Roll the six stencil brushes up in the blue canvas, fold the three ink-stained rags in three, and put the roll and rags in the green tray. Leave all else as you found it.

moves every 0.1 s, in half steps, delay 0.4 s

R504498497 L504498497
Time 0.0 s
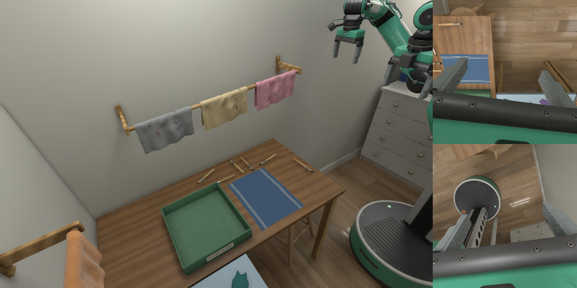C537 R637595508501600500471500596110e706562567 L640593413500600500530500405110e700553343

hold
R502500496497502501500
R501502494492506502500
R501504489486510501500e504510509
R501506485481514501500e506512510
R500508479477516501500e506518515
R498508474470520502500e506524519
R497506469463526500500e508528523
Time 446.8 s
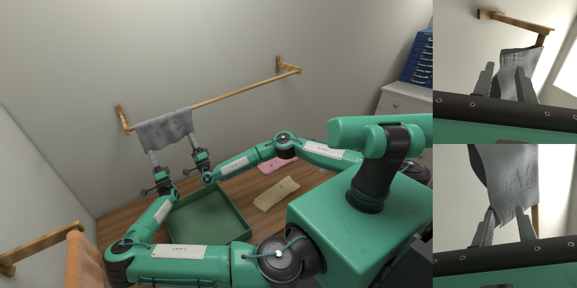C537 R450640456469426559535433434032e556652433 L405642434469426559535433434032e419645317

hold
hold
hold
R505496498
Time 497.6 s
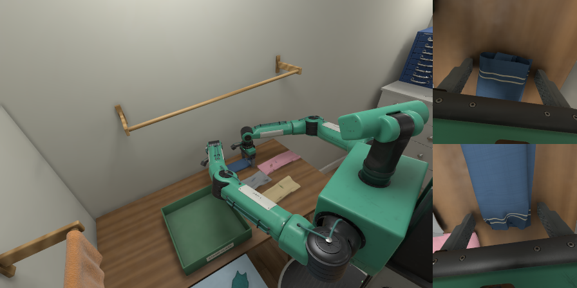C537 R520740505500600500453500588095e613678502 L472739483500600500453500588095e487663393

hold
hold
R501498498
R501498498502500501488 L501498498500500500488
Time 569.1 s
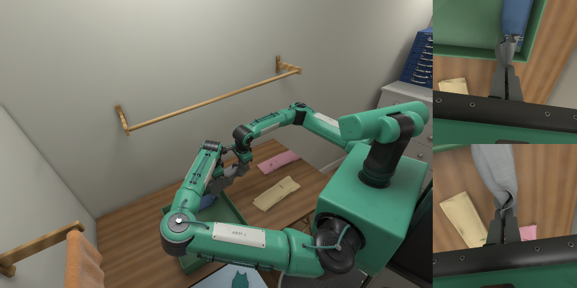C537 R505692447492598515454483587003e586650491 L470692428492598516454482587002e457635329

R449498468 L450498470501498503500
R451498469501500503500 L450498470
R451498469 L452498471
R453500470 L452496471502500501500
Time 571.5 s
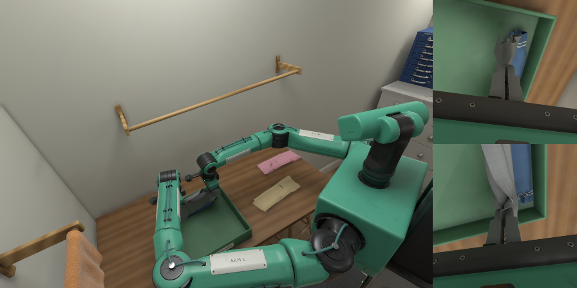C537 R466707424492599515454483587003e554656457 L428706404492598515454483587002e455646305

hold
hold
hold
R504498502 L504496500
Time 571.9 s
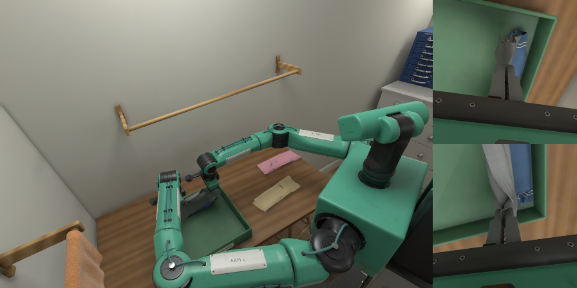C537 R466707424492599515454483587003e554656457 L428706404492598515454482587002e455646305

L505496503
R504498500
R504498500
L503498499
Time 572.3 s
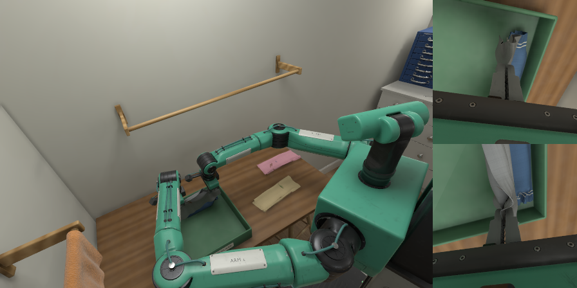C537 R466707424492599515454483587003e554656457 L428706404492598515454483587002e455646305

hold
hold
hold
hold
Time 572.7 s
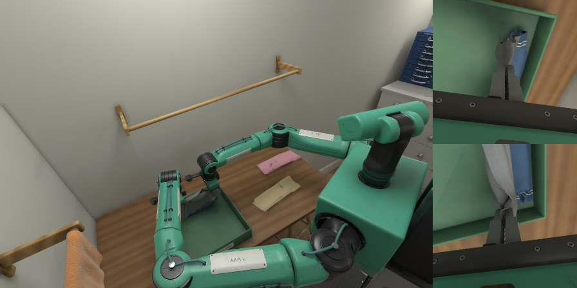C537 R466707424492599515454483587003e554656457 L428706404492598515454483587002e455646306

hold
R504500500 L504500497498500499500
R505506498 L505504496
R506512494498498499500 L506512494498500499500
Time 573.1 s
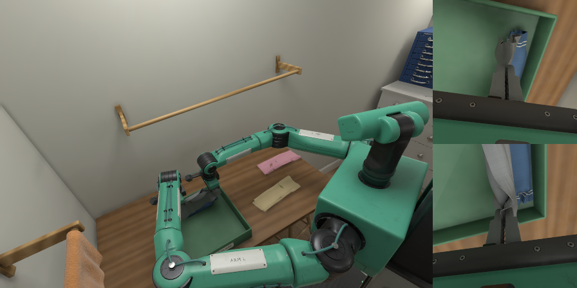C537 R466707424492599515454483587003e554656457 L428706404492598515454482587002e455646305

R507516492 L507516492498500499500
R508516489498500499500 L508516489498500499500e500500500
R512516486498500499500 L510516485498500499500
R514514483 L512512482498500499500
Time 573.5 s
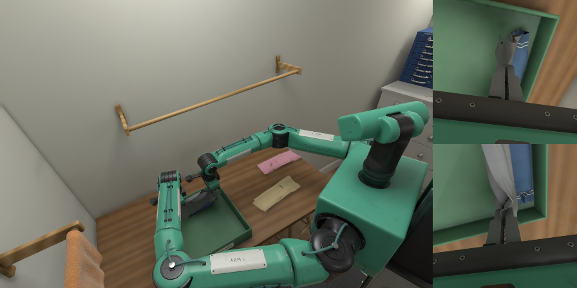C537 R466708423492599515454483587003e554657457 L429708403493599514454484587002e455647305

R512512482498500499500 L511512479498500499500
R513512480496500498500e499504497 L511512479498500499500
R513512480e499506497 L513512480496500498500e501504489
R512510482498500499500e497510496 L512512482e500500491
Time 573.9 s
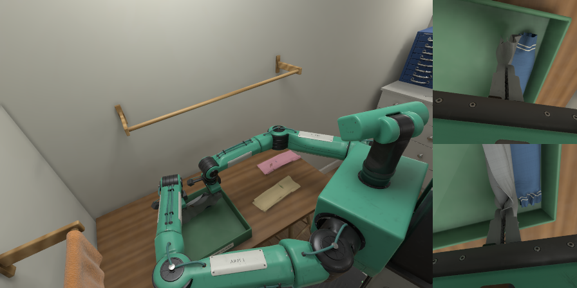C537 R468712421493599514453485587003e554659457 L430711401493599513454485588002e455647304

R512512482 L512512482497500501500
R514518483496500498500 L512516482496500500500
R511516483 L511514483
R510516485496500500500 L510516485496500498500
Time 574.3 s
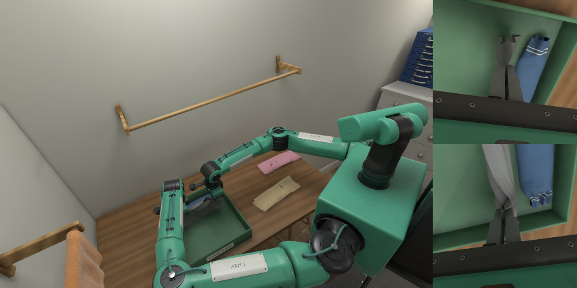C537 R470715416494599512453487587003e554660457 L432714397495599511454487588002e456649300

R510518485 L510516485
R512518486496500498500 L510518485496500498500
R512518486496500498500 L510518485496500498500
R510518485496500498500 L510518485496500498500
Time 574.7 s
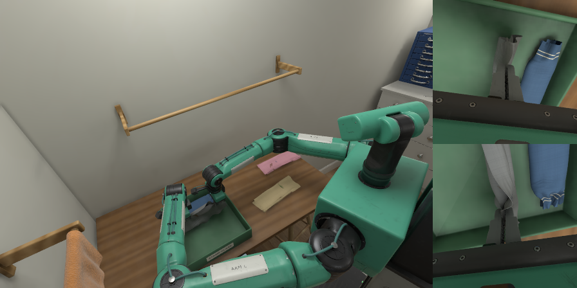C537 R472719412495599509453490588003e554664457 L435719392495600509454490588002e456650297

R509520487496500498500 L509518487496500498500
R509520487496500498500 L509520487496500498500
R508520489495500497500 L508520489496500498500
R508520489 L508520489495500497500
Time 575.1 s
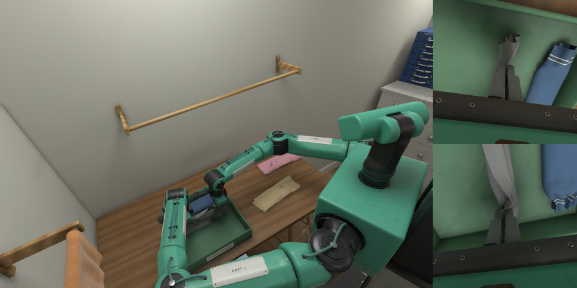C537 R474724409496600507453492588003e554667457 L437723389497600506454493588002e456651296

R508520489496500498500 L508520489
R508518489495498497500 L508518490496500500500
R508516490 L508518490496500500500
R506514494498500499500 L507514492496500498500
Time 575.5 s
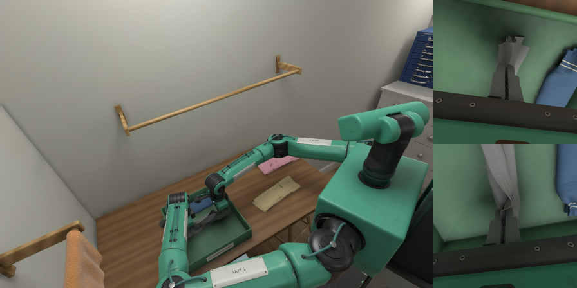C537 R475729406498600504453496588003e554671456 L438728386499600503454497589002e456653296

R505508496 L505508496
R504502497497500501500
L503498499
R504498502500500500500
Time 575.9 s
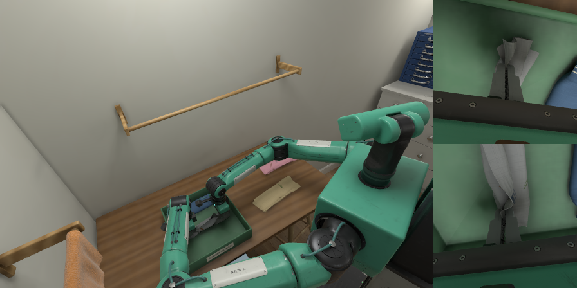C537 R477733404500600501453499588003e554674455 L439733384500600500454500589002e456655296

hold
hold
R503500499 L503500499
R503502499 L503502499
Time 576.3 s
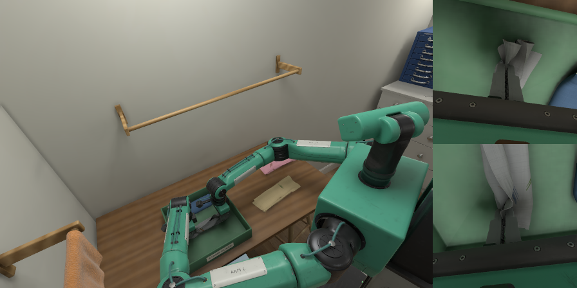C537 R477734404500600500453500588003e555675455 L439733384500600500454500589002e456655296

R503506499 L502506501
R502510501 L502510501e498500508
R502512501 L503512499500498500500e498498512
R504510500500502500500e497502496 L503510499e498502508
R504508500 L502506501
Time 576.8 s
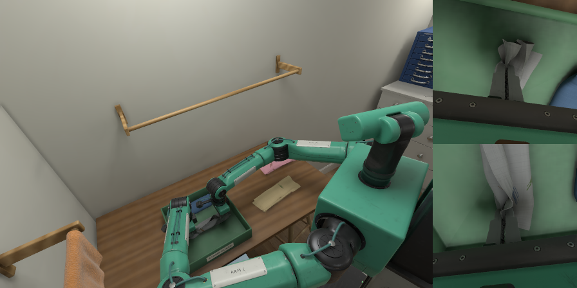C537 R477735404500600500453500588003e555675455 L439734384500600500454500589002e456655296

R502504501 L503504499
L503504499
hold
hold
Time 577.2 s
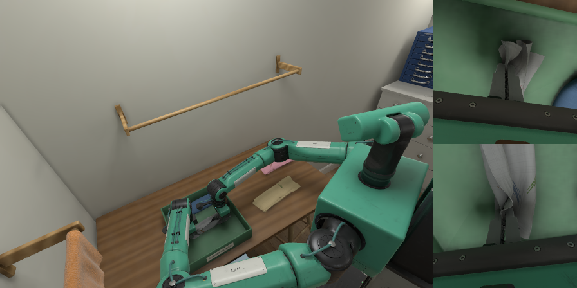C537 R477737404500600500454500589003e555676455 L439736384500600500453500588002e456655296

L502500501
hold
R503500499500498500500 L502500501499502502500
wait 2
R502500501
R502500501500500500510 L502502501500500500510
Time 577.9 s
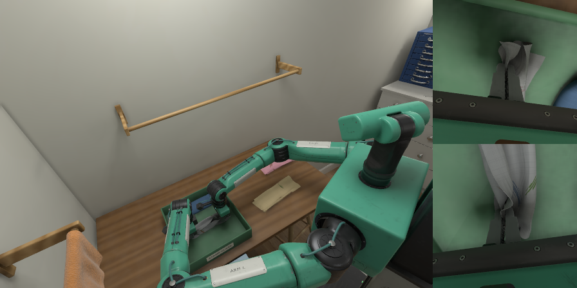C537 R477738404500600500453500589003e555676455 L439737384500600500453500588002e456655297

R503500504500500500507 L501502503500500500508
R502498505500500500509 L500500504500500500510
R499496506 L499496506
R499496506499500502512 L499496506500500500512
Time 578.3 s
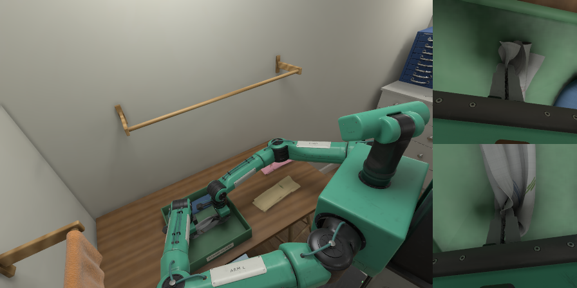C537 R477738404500600500453500588003e555676455 L439737384500600500454500589002e456655297

R500498504 L499496506
R500498504500500500518 L500498504500500500506
R499498506 L500500504
R499498506500500500507 L499500506501500503507
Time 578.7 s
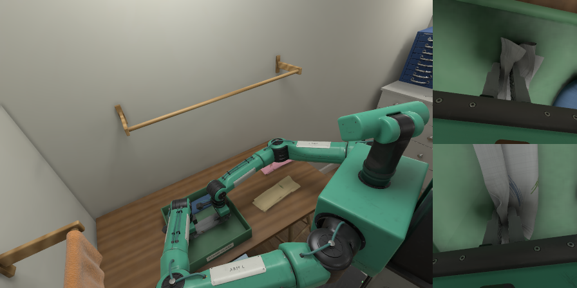C537 R476738405500600500453500588010e555676455 L438737385500600500454500589023e456655298

R499498506 L501500507
R499500506500500500506 L501500507500500500506
R499500506 L499502506
R500500504502500501506 L499502506500500500506
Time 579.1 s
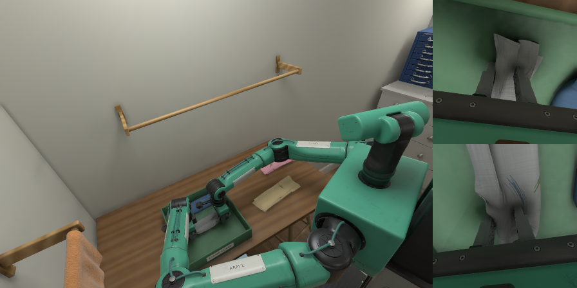C537 R475738406500600500453500588035e555676455 L438738386500600500454500589035e456656299

R502500505 L499500506
R502502505500500500506 L500500504500500500506
R499502506 L500500504
R499500506499500502507 L499500506500500500507
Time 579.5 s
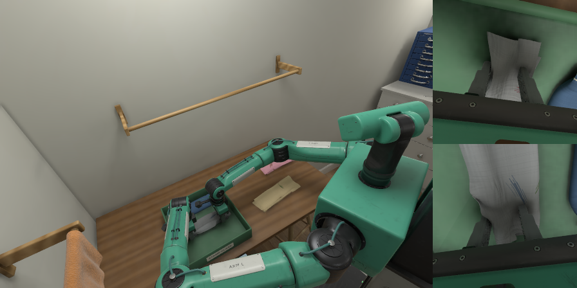C537 R475739408500600500453500588047e555676455 L437739388500600500453500589048e455656301

R499500506 L499502506
R499502506500500500500 L499502506
hold
L502500501
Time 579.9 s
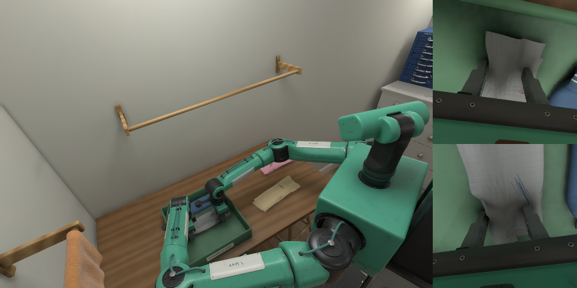C537 R474739409501600500453500588053e555676455 L437739389500600500454500589053e455656302

hold
hold
R502500501 L503498499
R502496501 L503496499
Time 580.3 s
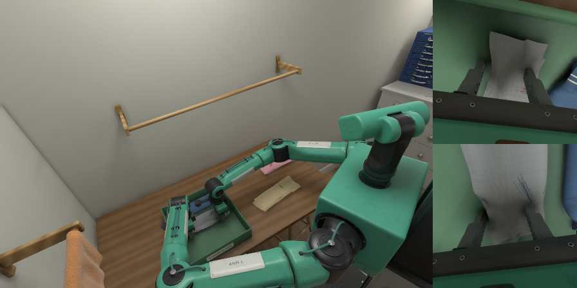C537 R474739410500600500453500588060e555676455 L436739390500600500454500589060e455656303

R504490502 L503490499
R504484500 L503484499
R503480499 L504478500
R503476499 L504472500
R503468499 L503468499
R503462499 L503464499
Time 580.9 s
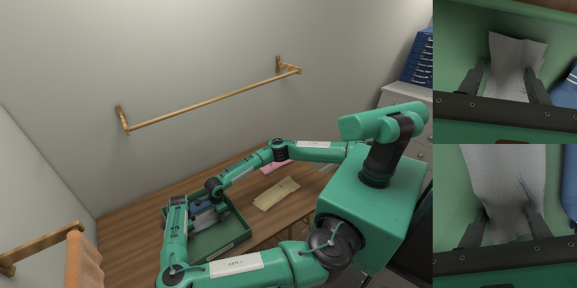C537 R474738410500600500453500588060e555676455 L436738390500600500454500589060e455656303

R503460499 L502460501
R504460500 L500458500
R504460500 L503460499
R502464501 L503464499
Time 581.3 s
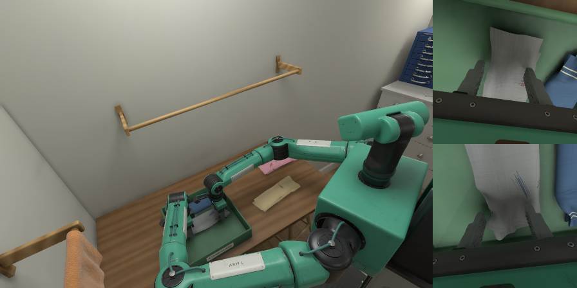C537 R473732410500600500453500588060e555673456 L436731390500600500454500589060e455654301

R502474501 L503472499
R503482499 L503482499e500490504
R503490499
hold
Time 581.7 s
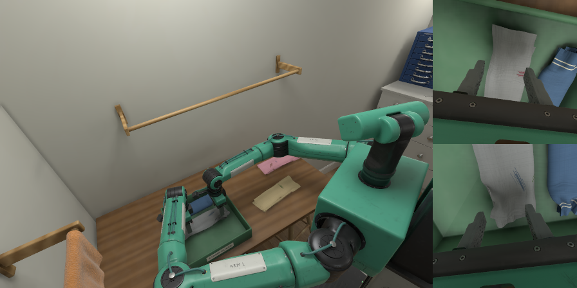C537 R474724410500600500453500588060e554670457 L436724390500600500454500589060e455652301

hold
hold
R504502500 L503500499
R505508498500500500497 L501504498499500502497
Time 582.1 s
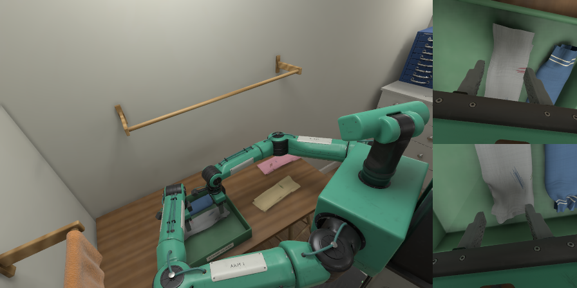C537 R474721410500600500453500588060e554668457 L436721390500600500454500589060e456650300

R507516499 L498512495
R508522498502500501500e502504501 L496518491502500501500
R511526497e502508501 L494520490
R511526497502500501500 L496522491502500501500
R510528499 L496522491
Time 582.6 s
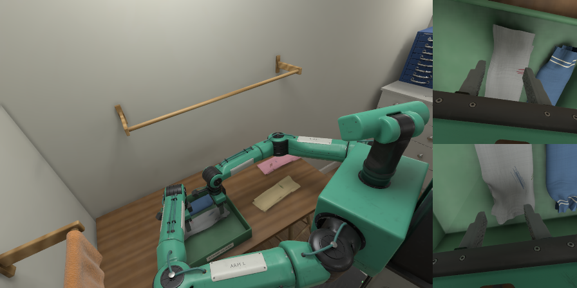C537 R474723410500600500453500588057e555669457 L435722389499600499454500589057e456651300

R511528497502502501497 L496524491502500501497
R508524498 L494522490
R506520497 L496522491502498501500
R505518498 L497520494
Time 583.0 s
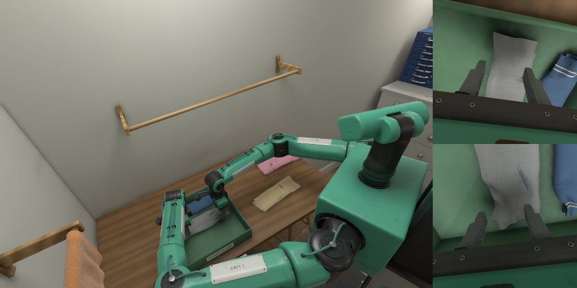C537 R476730409500600501453499588057e555671458 L434728387499600501454499589057e456653298

R504516500 L498516495
R502514501 L501514498
R503510499 L503512499
R503508499 L502510501
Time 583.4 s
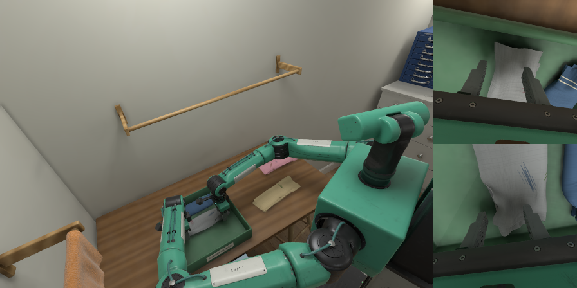C537 R477735409499600502454498589054e556674458 L432733385499600502453498588054e456655297

R503504499 L502508501
R503500499 L504506500
L503502499
L503500499
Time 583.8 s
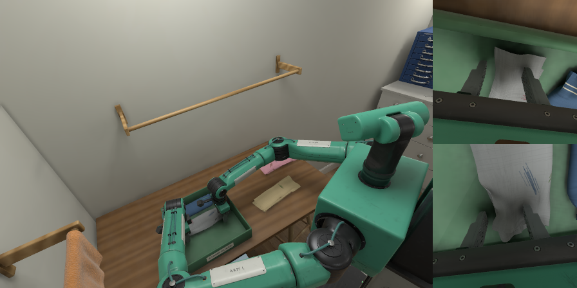C537 R477738409499600502454498589054e556676457 L432737385499600502453498588054e456657297

hold
hold
hold
hold
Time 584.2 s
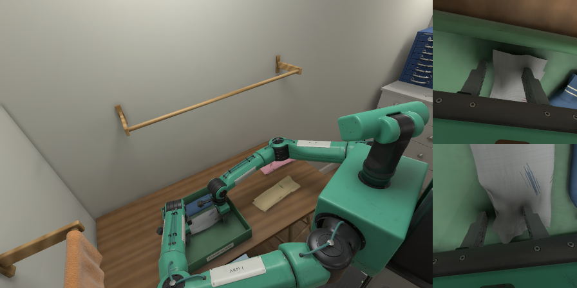C537 R477738408499600502454498589054e556676457 L432738385499600502453498588054e456657297

R502500501 L502498501
R502502501501498503500 L502500501502502501500
R503504499 L503504499
R503502499 L503504499
R503502499 L502504501
R503504499 L502504501
R502504501500500500494 L502504501500500500494
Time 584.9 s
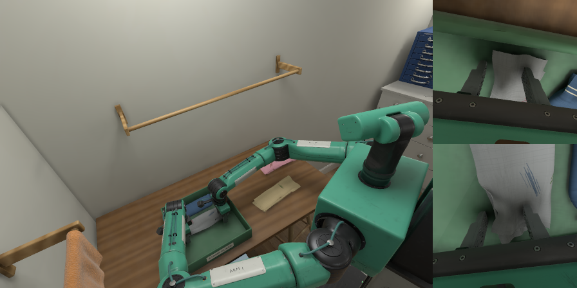C537 R477739409498600503453497588054e556676457 L432738385498600503454497589054e456657297

R500504504 L501504503
R499504506500500500491 L500504504498500499495
R498502508 L499504506
R499504506500500500495 L499504506500500500495
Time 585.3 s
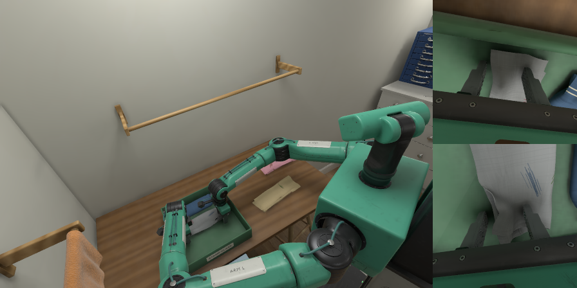C537 R477739409498600503453497588054e556677457 L432739385498600503454497589053e456658297

R498504508 L499504506
R501504507500500500495 L500504504498500499495
R498502508 L498504504
R499504506498500499494 L500504504498500499495
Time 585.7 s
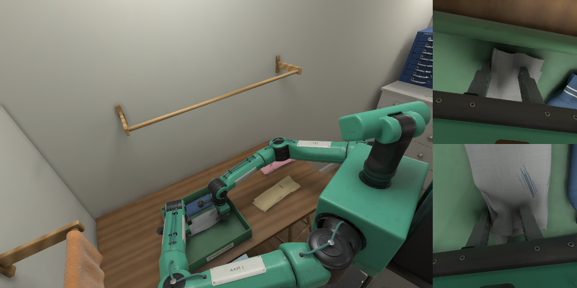C537 R476739410498600503453497588038e556677457 L432739386498600503454497589038e456658298

R499504506 L500504504
R501504507500500500495 L500504504500500500495
R501504507 L499504506
R501504507500500500495 L500504504500500500495
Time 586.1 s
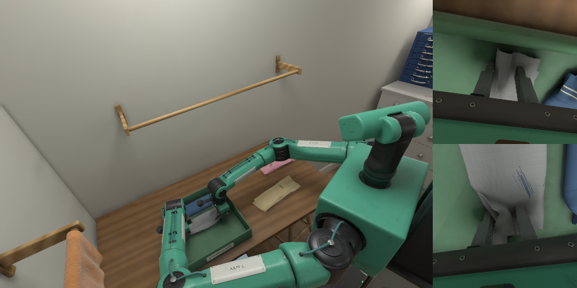C537 R475739411498600503453497588027e556677457 L431739388498600503454497589027e455658300

R498504508 L497504505
R499504506498500499494 L498504504498500499494
R499504506 L500504504
R500504509500502500493 L499506506499500502493
